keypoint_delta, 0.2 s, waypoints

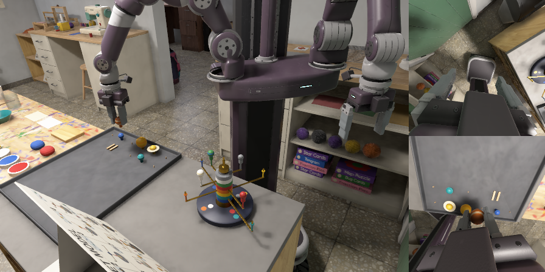R -348 468 924, -1 100 1, -96 -1 29, 32. L 408 403 658, 0 100 0, -99 0 -14, 94. Base. Camera 621, -3 51 86, 100 6 0

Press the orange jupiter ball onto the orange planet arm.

R539500445494499500512501495 L501500500499500500499500500 B500500500
